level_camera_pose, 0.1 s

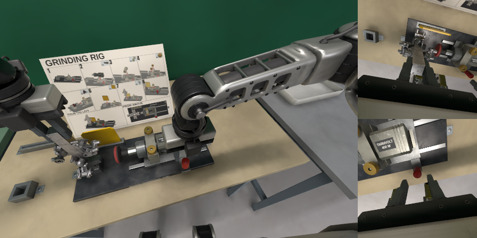R 21 369 183, 0 100 0, 97 0 26, 44. L -284 284 190, 0 100 0, 96 0 27, 24. Base. Head -5 50. Camera 502, 0 77 64, 100 0 0
R505592296500600500597500526044 L429571297500600500596500527024 B500500500 E500500

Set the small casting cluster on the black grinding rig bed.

R505599296500600500597500526044 L429570297500600500596500527050 E501500
